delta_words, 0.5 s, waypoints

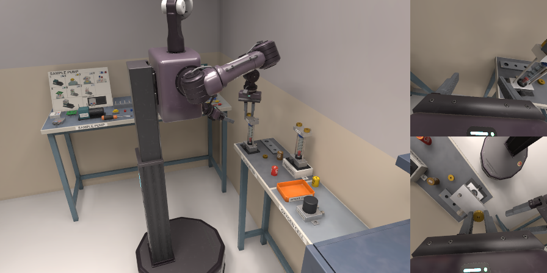R 218 608 1423, 0 100 0, -95 0 32, 23. L 118 680 1536, 82 50 29, 33 0 -94, 92. Base. Camera 805, -1 46 89, 100 2 0

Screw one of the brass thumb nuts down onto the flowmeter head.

R left 1 down 2 cw 26 open 15 L right 0 tipaway 0 B500500500
